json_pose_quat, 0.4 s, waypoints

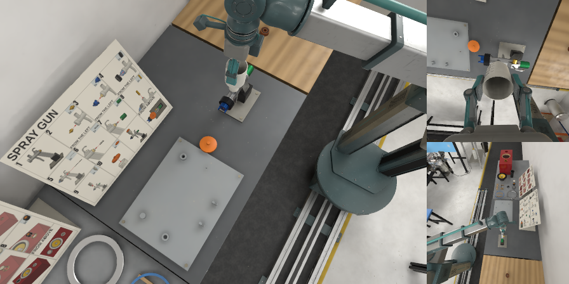R 294 -678 288, 0 0 -100, -99 -15 0, 53. Base. Camera 653 -533 856, -27 -16 -95, -51 86 0
{"arm": {"position": [0.294, -0.678, 0.288], "rotation": [0.002, -0.758, 0.652, 0.000], "gripper": 0.053}, "base": [0.000, 0.000, 0.000]}

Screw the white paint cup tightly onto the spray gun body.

{"arm": {"position": [0.293, -0.678, 0.285], "gripper": 0.043}}
